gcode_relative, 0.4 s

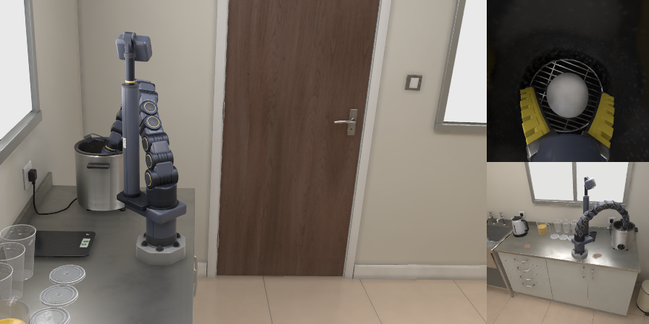R 92 455 143, -37 21 -91, 50 87 0, 76. Camera -1114 -1253 953, 72 60 -35, 65 -76 6

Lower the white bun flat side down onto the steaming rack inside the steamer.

G91 G1 X-0.3 Y-1.6 Z90.0 A0.0 B0.0 C0.0 S74.5
